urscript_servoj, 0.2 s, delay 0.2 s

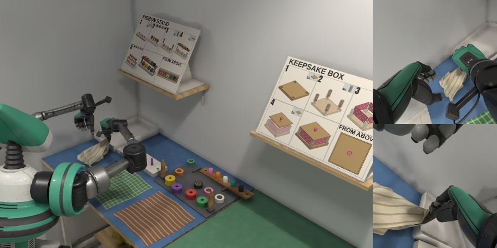R joints 108 41 -92 72 102 -27 -25, 769 -135 98, 40 15 -90, 63 67 39, 0, tips 14 42 124, 22 49 125, 4 51 125, -12 47 122, -27 49 109. L joints 125 -12 -87 51 65 -103 99, 632 -98 200, 5 -6 -100, -75 -66 0, 41, tips 15 -19 125, 21 -75 126, 4 -75 125, -13 -75 122, -27 -77 109. Torso joints 113. Base. Camera -1050 -744 1165, 88 9 -47, 11 -99 1
servoj([1.8862, 0.7102, -1.6126, 1.2522, 1.7776, -0.4766, -0.4294]) # right
rq_move(255) # right
set_thumb([0.014, 0.042, 0.124]) # right
set_index([0.022, 0.049, 0.125]) # right
set_middle([0.004, 0.051, 0.125]) # right
set_ring([-0.012, 0.047, 0.122]) # right
set_little([-0.027, 0.049, 0.109]) # right
servoj([2.1768, -0.2061, -1.5244, 0.8864, 1.1391, -1.8062, 1.7333]) # left
rq_move(147) # left
set_thumb([0.015, -0.019, 0.125]) # left
set_index([0.021, -0.075, 0.126]) # left
set_middle([0.004, -0.075, 0.125]) # left
set_ring([-0.013, -0.075, 0.122]) # left
set_little([-0.027, -0.077, 0.109]) # left
set_torso([0.113])
set_base([0.000, 0.000, 0.0000])

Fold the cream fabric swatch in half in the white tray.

servoj([1.8582, 0.5818, -1.5066, 0.9606, 1.9299, -0.6970, -0.6985]) # right
set_thumb([0.019, 0.073, 0.107]) # right
set_index([0.019, 0.030, 0.116]) # right
set_middle([0.005, 0.041, 0.120]) # right
set_little([-0.027, 0.050, 0.109]) # right
set_thumb([0.015, -0.019, 0.124]) # left
set_index([0.021, -0.074, 0.126]) # left
set_middle([0.004, -0.075, 0.126]) # left
set_base([0.000, 0.000, 0.0001])
